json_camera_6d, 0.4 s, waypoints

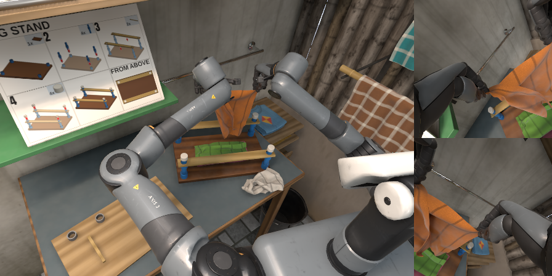R 186 -186 1006, -12 54 84, -24 -83 50, 0, tips 15 42 123, 24 49 125, 6 50 126, -13 48 121. L -6 -166 972, -8 54 84, 9 84 -53, 0, tips 12 -47 122, 24 -50 124, 6 -54 128, -13 -48 121. Base. Camera 1730, 7 -70 -71
{"right": {"position": [0.186, -0.186, 1.006], "rotation": [-0.965, 0.140, -0.223, -0.236, -0.833, 0.500], "gripper": 0.000, "thumb": [0.015, 0.042, 0.123], "index": [0.024, 0.049, 0.125], "middle": [0.006, 0.050, 0.126], "ring": [-0.013, 0.048, 0.121]}, "left": {"position": [-0.006, -0.166, 0.972], "rotation": [0.992, -0.034, 0.122, 0.094, 0.844, -0.529], "gripper": 0.000, "thumb": [0.012, -0.047, 0.122], "index": [0.024, -0.050, 0.124], "middle": [0.006, -0.054, 0.128], "ring": [-0.013, -0.048, 0.121]}, "base": [0.000, 0.000, 0.000]}

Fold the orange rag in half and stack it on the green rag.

{"right": {"position": [0.186, -0.186, 1.006], "rotation": [-0.965, 0.138, -0.225, -0.236, -0.833, 0.501], "gripper": 0.000, "thumb": [0.020, 0.071, 0.109], "index": [0.022, 0.031, 0.116], "middle": [0.006, 0.039, 0.120], "ring": [-0.013, 0.048, 0.121]}, "left": {"position": [-0.007, -0.166, 0.972], "rotation": [0.992, -0.031, 0.119, 0.090, 0.843, -0.530], "gripper": 0.000, "thumb": [0.021, -0.074, 0.109], "index": [0.023, -0.034, 0.117], "middle": [0.006, -0.038, 0.120], "ring": [-0.013, -0.048, 0.121]}, "base": [0.000, 0.000, 0.000]}
